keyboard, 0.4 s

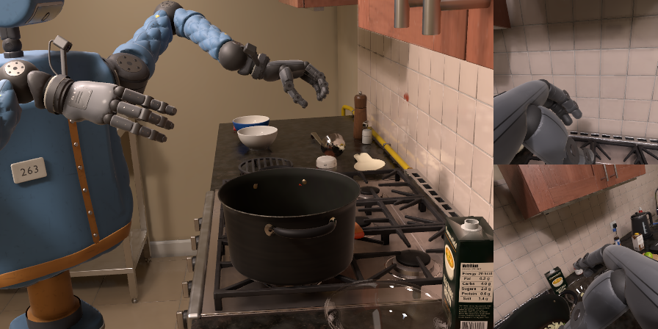R -174 196 937, 74 51 44, 57 -12 -81, 96, tips 17 -13 122, 29 106 124, 6 107 125, -18 107 121. L 145 259 1361, 50 74 -44, -84 30 -46, 45, tips 17 -16 124, 26 -77 125, 6 -78 125, -15 -77 121. Camera 570, -2 30 95, 100 6 0

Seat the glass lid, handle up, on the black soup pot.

L> a15 f57 w43 i14 e6 l3 x11 thumb 0 -4 0 index -1 0 0 middle 0 1 0
